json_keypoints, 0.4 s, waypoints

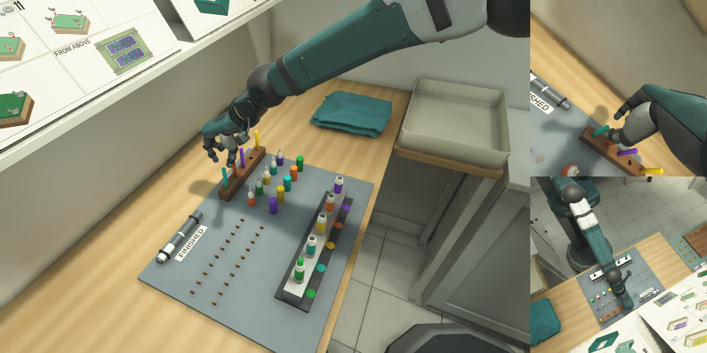R 804 32 929, 3 0 -100, 100 2 3, 12, tips 15 28 125, 15 65 126, 6 43 74. Camera 434 451 1383, 38 -62 -68, -87 -49 -4
{"arm": {"points": [799.4, 32.4, 1048.8, 787.8, 32.0, 928.3, 819.3, 32.7, 929.4], "thumb": [14.9, 27.8, 124.5], "index": [15.3, 65.2, 125.5], "middle": [6.3, 43.5, 74.1]}}

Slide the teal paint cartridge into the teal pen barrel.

{"arm": {"points": [798.1, 32.6, 1006.9, 785.8, 32.1, 886.4, 818.5, 32.9, 887.5], "thumb": [15.3, 28.3, 124.6], "index": [15.6, 65.8, 126.0], "middle": [6.3, 43.5, 73.4]}}
